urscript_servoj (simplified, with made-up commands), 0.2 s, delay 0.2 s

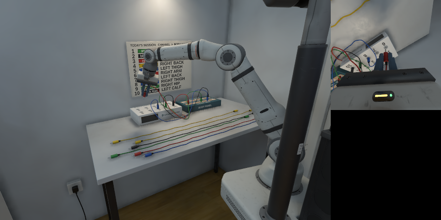R joints -44 29 65 -6 64 57, 562 461 202, 34 20 -92, 15 95 26, 13. Torso joints 271. Base. Camera -399 573 427, 92 -22 -32, -24 -97 -4
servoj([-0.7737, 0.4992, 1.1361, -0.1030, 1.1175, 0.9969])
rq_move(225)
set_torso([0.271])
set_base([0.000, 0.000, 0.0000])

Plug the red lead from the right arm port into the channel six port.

servoj([-0.7968, 0.5595, 1.0877, -0.3129, 1.0105, 0.8611])
rq_move(255)
set_base([0.000, 0.000, -0.0005])
